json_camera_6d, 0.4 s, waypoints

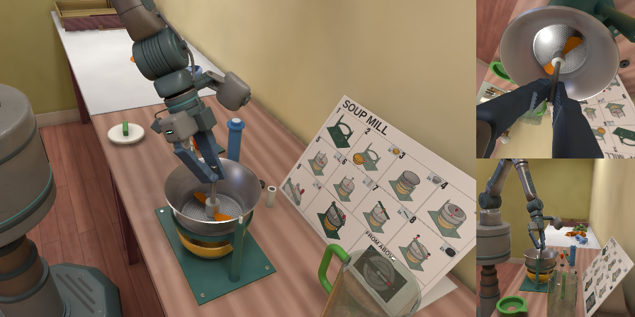R -43 33 687, 37 87 33, 51 -49 70, 11. Camera 1413, 8 -80 -60
{"arm": {"position": [-0.043, 0.033, 0.687], "rotation": [-0.774, 0.089, 0.627, 0.515, -0.488, 0.705], "gripper": 0.011}}

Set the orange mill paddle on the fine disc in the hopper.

{"arm": {"position": [-0.044, 0.039, 0.692], "rotation": [-0.776, 0.081, 0.626, 0.521, -0.479, 0.707], "gripper": 0.000}}
